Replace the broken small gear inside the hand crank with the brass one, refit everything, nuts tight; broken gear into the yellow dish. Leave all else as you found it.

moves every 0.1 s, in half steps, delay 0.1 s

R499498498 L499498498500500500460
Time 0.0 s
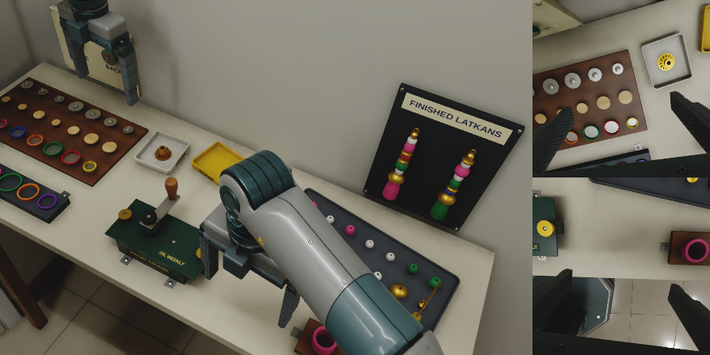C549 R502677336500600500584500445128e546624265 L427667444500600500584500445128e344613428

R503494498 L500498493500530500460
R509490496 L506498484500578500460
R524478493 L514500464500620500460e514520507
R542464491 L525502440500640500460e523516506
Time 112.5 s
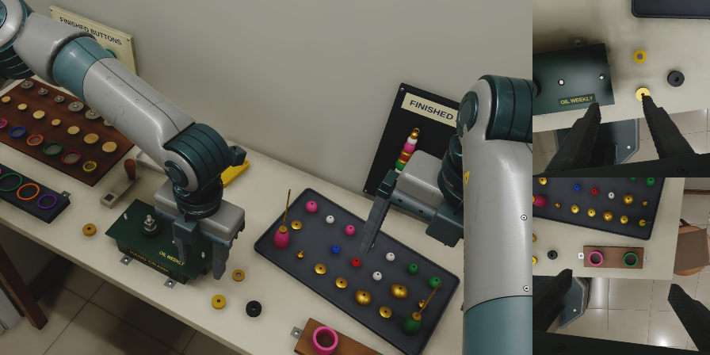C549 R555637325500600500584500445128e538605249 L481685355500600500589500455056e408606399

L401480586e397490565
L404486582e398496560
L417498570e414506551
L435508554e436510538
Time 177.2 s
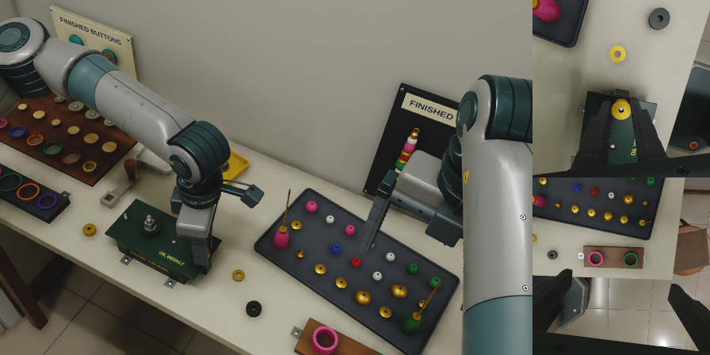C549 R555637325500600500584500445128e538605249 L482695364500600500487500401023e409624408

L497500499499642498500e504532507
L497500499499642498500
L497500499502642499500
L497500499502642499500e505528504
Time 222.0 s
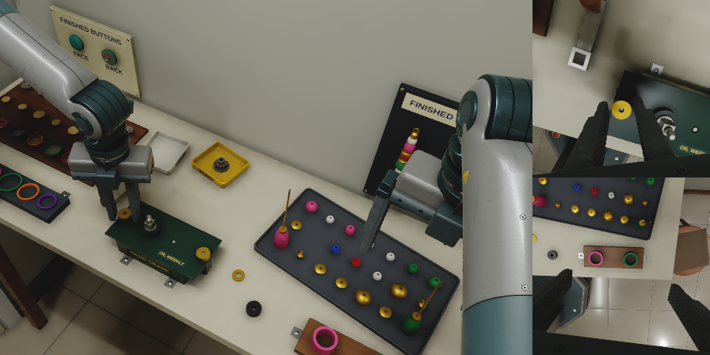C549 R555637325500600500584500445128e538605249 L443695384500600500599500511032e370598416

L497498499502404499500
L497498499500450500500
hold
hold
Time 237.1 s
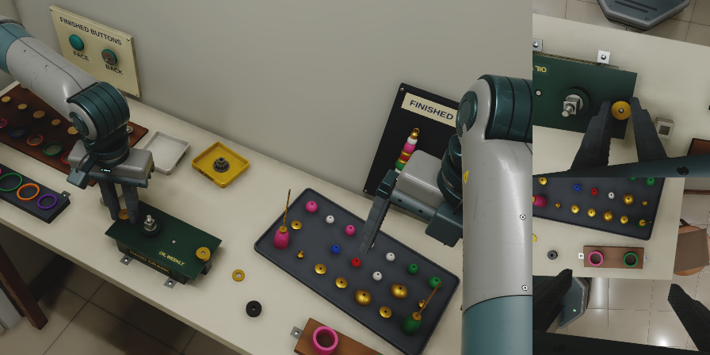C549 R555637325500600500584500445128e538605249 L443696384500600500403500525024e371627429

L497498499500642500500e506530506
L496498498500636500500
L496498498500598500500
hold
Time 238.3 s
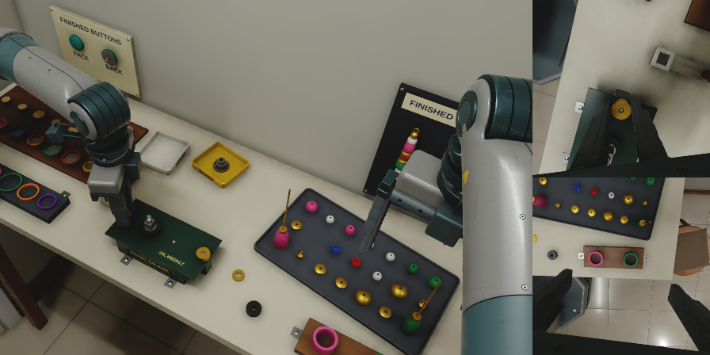C549 R555637325500600500584500445128e538605249 L443696384500600500507500600024e373636430

hold
hold
L497498499500500500518
hold
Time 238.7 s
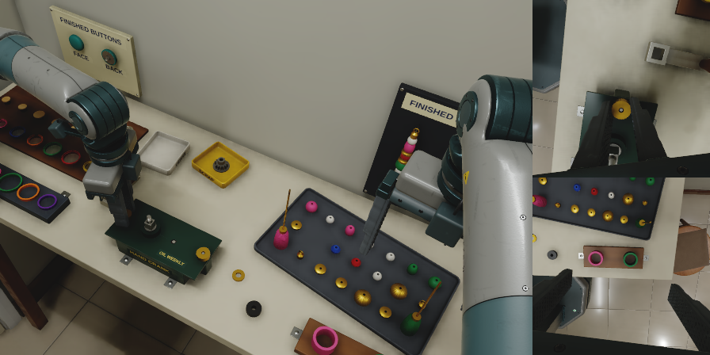C549 R555637325500600500584500445128e538605249 L443696384500600500513500599024e372636430

hold
hold
L497496499
L497484499
L497468499
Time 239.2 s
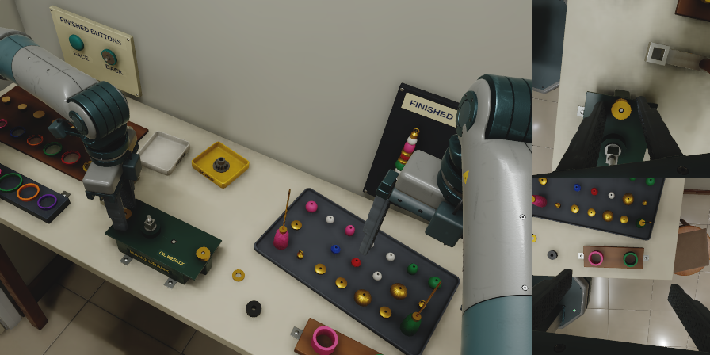C549 R555637325500600500584500445128e538605249 L443696384500600500513500599042e372636430

L497452499
L494444502500494500500
L479458522500456500500e471468500
L459484547500412500506e441476509
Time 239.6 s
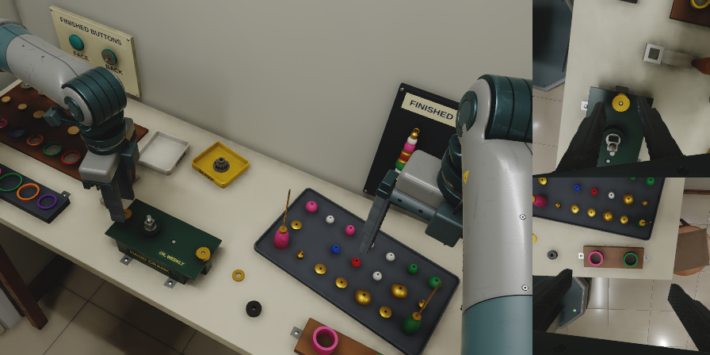C549 R555637325500600500584500445128e538605249 L443688384500600500511500599042e372632429

L440520575500378500500e410494517
L430548586500366500500
L442556571500364500500
L463550545500370500500
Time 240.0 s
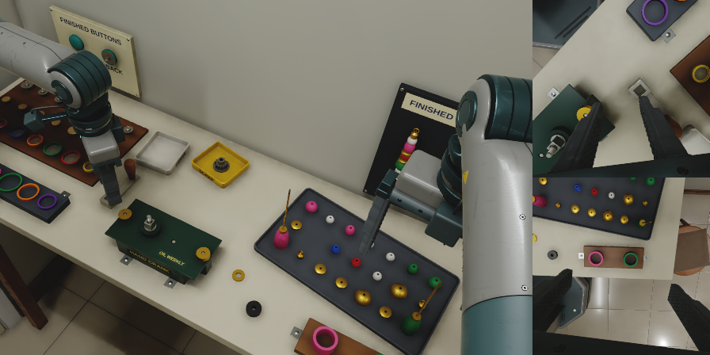C549 R554637325500600500584500445128e538605249 L433692397500600500445500583048e359630432

L482530520500408500500
hold
hold
hold
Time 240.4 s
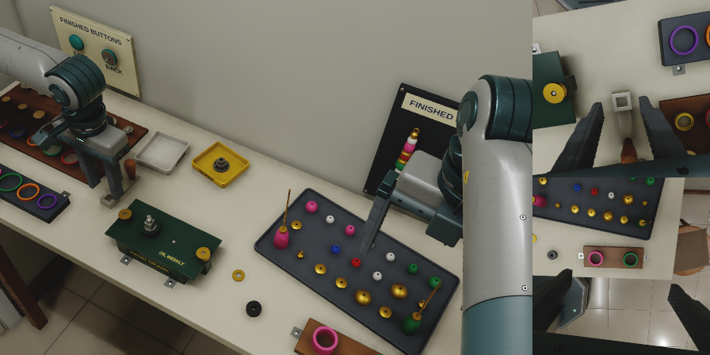C549 R555637325500600500584500445128e538605249 L430697401500600500411500546048e352633433

hold
L498516501
L498532501500502500500e504514502
L498548501
L498548501
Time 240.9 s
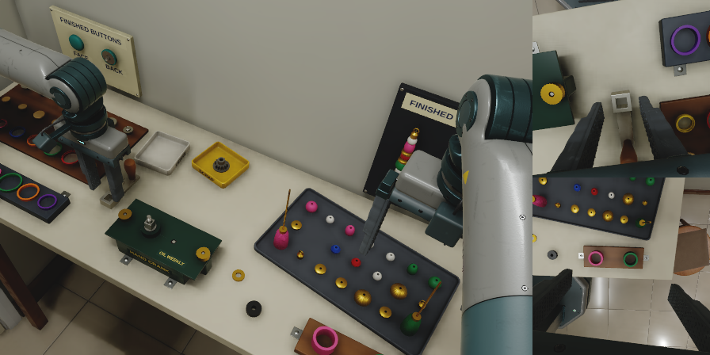C549 R555637325500600500584500445128e538605249 L430699401500600500411500546048e352634433

L497536499
L497520499
hold
hold
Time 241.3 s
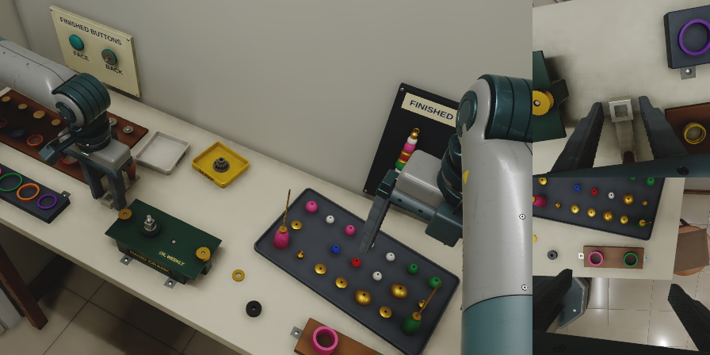C549 R555637325500600500584500445128e538605249 L430706401500600500412500547048e352637434

L497498499500500500460
L497498499500500500460
L497498499500500500460
L497498499502500499490
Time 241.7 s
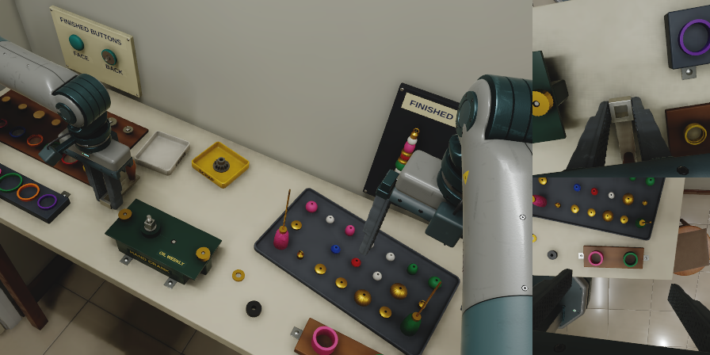C549 R555637325500600500584500445128e538605249 L430706401500600500412500547027e352638434

L497498499500500500490
L497498499500500500490
hold
hold
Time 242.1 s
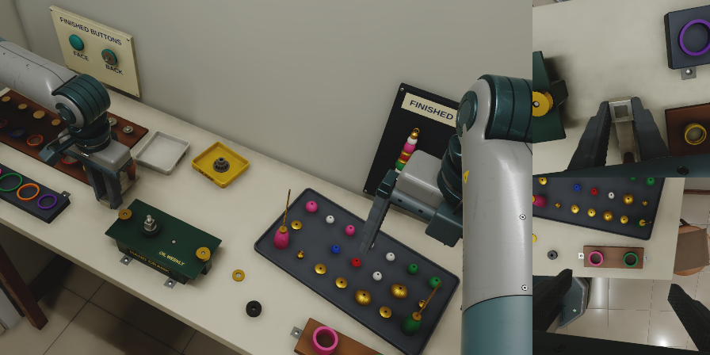C549 R555637325500600500584500445128e538605249 L430706401500600500412500547028e352638434

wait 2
L497482499
L497462499
L499430498
L497408499
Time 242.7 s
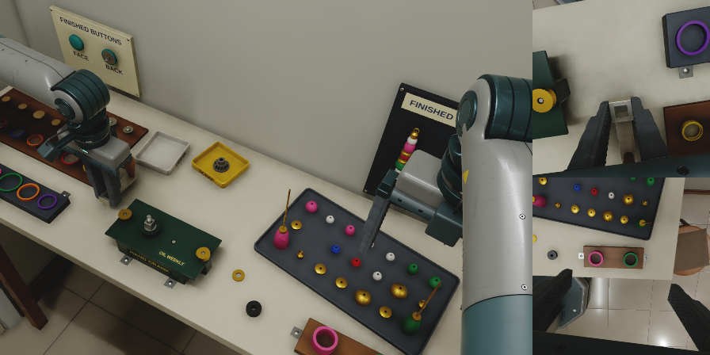C549 R555637325500600500584500445128e538605249 L430704401500600500412500547028e352636434

L499404498
L501412497e504448488
L517428482
L536438464502496499500
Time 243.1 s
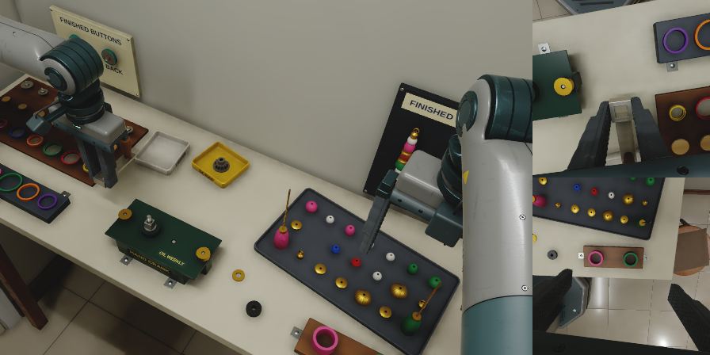C549 R555637325500600500584500445128e538605249 L431688401500600500412500547028e352628432

L562448441502494499500
L581454423502494499500e604458468
L593464413500494500500e617460459
L594472410500494500500e617466455
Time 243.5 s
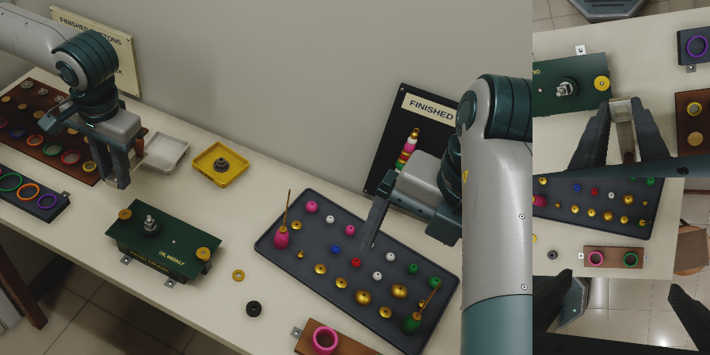C549 R555637325500600500584500445128e538605249 L442679391500600500410500544028e363620428

L578488423499494498500e598480460
L557504442501494497500
L531524467
L513536487
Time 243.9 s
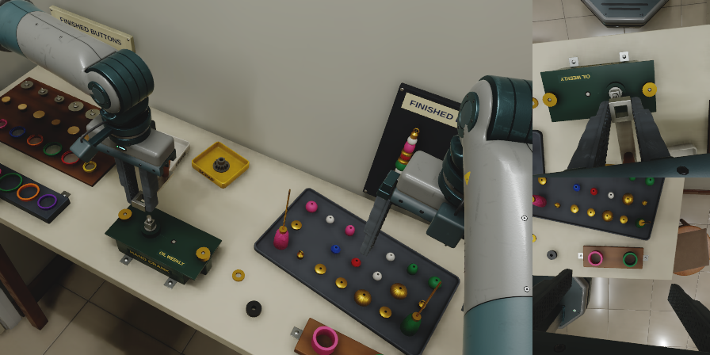C549 R555637325500600500584500445128e538605249 L455677378499600500409499541028e381615421

L502528496
L497514499
hold
hold
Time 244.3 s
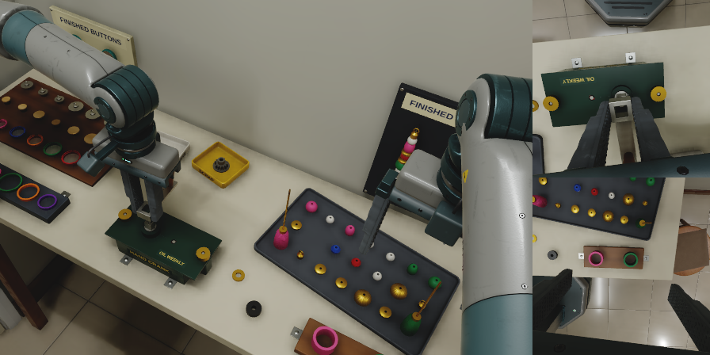C549 R555637325500600500584500445128e538605249 L456682377500600500409500540028e384618421

hold
L498518501
L497538502
L497542502
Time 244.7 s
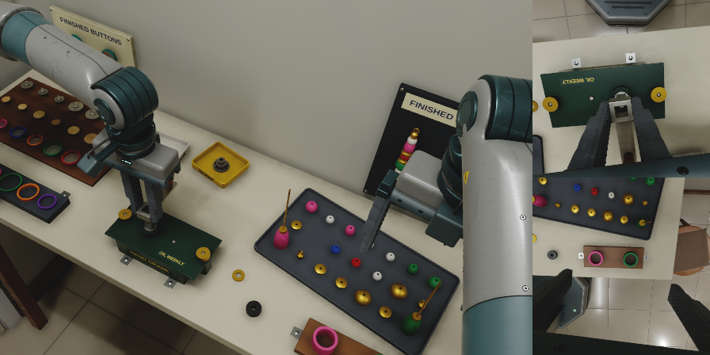C549 R555637325500600500584500445128e538605249 L456683377500600500409500541028e384618421

L498528501500500500500
L497510499
hold
hold
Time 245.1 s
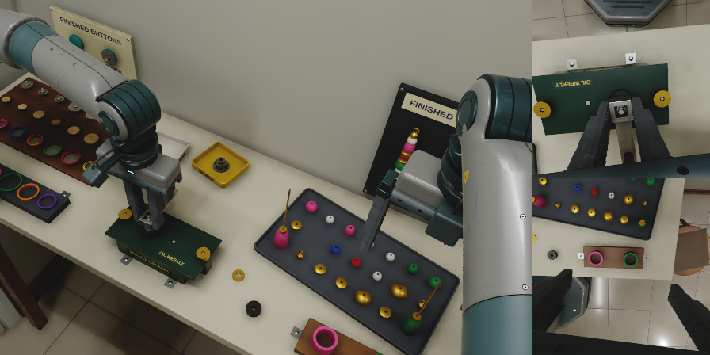C549 R555637325500600500584500445128e538605249 L456689377500600500409500541028e384622422

L497498499
hold
L497500499
L497506499
L497514499
L497516499
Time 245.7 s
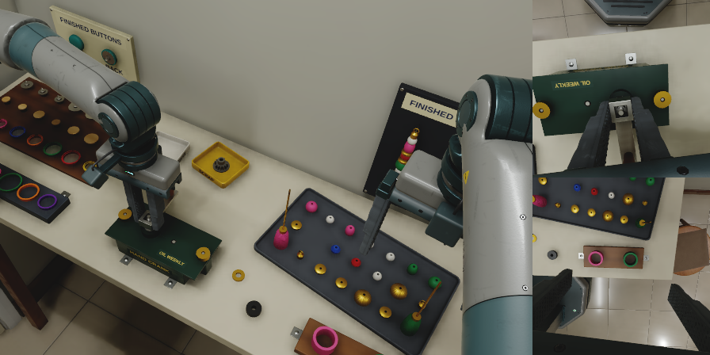C549 R555637325500600500584500445128e538605249 L456690377500600500409500541028e384623423

L497512499
hold
L497502499500500500520
hold
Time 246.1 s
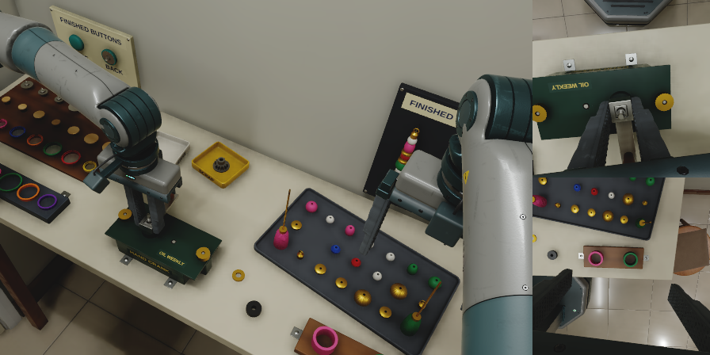C549 R555637325500600500584500445128e538605249 L456692377500600500409500541028e385624423

hold
L497498499
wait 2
L497476499e499484496
L497454499e497472492
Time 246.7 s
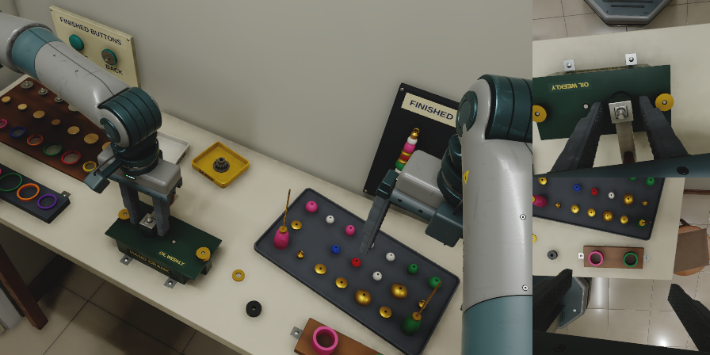C549 R555637325500600500584500445128e538605249 L456692377500600500409500541048e385624423

L497430499e494458487
L502422496
L524434489500496500500
L553458479500492500492
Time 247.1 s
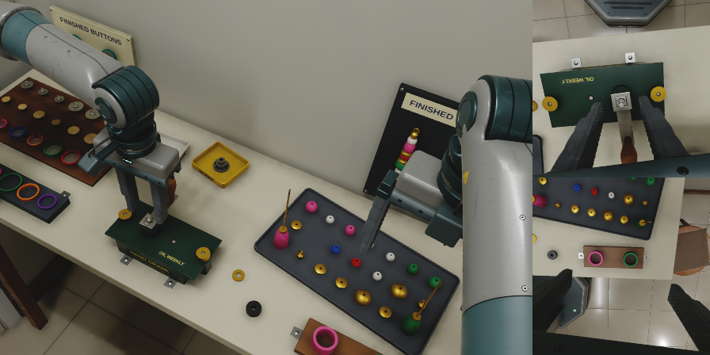C549 R555637325500600500584500445128e538605249 L457681377500600500409500540048e384618421

L584484467500488500500
L605502458500486500500e597498444
L614512454500484500500e606504435
L617518452501484497500e605510431
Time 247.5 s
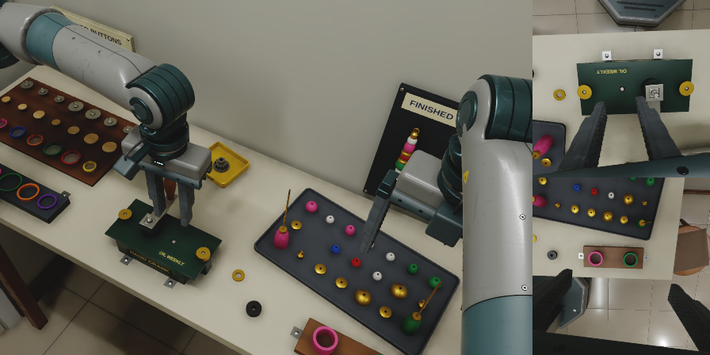C549 R555637325500600500584500445128e538605249 L471678372499600500406499534040e395616414

L616524453501484497500e603520428
L611532454501484497500e598524424
L592536462501486497500e582528435
L569538473501490497500
